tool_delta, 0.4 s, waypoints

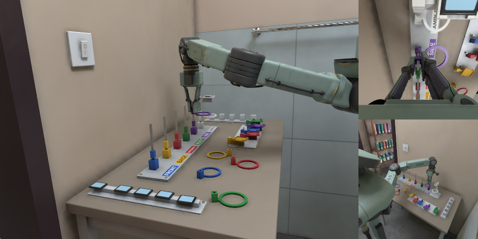R 45 202 1077, 0 100 0, 93 0 -37, 13. Base. Camera 324, -1 22 97, 100 5 0

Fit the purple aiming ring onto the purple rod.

R499500531500500500487
